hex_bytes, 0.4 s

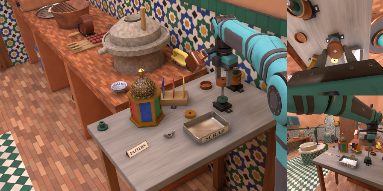R 241 707 1155, 0 100 -1, 48 0 -87, 51. Camera 843, -6 54 84, 99 11 0

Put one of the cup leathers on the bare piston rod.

8068058B08E08187FF9F3
